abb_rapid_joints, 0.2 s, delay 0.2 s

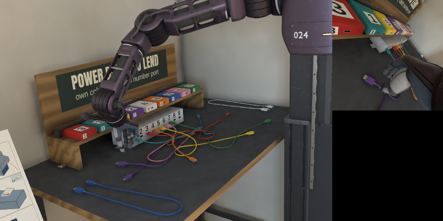R joints 73 65 -120 66 -87 81 -13, 316 -506 904, 0 0 -100, -96 -28 0, 22, tips 13 22 104, 20 57 106, 6 57 105, -8 34 55, -18 33 50. Torso joints 809. Base. Camera 1058 238 1322, -76 -58 -29, -59 81 -9
MoveAbsJ [73.0,64.5,-120.2,66.3,-87.3,81.3,-13.1], vmax, fine, tool0;
g_MoveTo 22.5;
Set_thumb [12.7,22.0,104.3];
Set_index [20.2,57.1,105.5];
Set_middle [5.5,57.1,105.1];
Set_ring [-8.2,33.7,55.3];
Set_little [-18.0,32.9,50.1];
Set_torso [809.1];
Set_base [0.0,0.0,0.0];

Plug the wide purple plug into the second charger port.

MoveAbsJ [67.5,59.1,-122.0,56.3,-84.7,75.5,-20.0], vmax, fine, tool0;
Set_thumb [12.7,22.1,104.3];
Set_index [20.2,57.0,105.5];
Set_middle [5.5,57.0,105.1];
Set_ring [-8.6,34.4,54.9];
Set_little [-17.3,32.9,49.4];
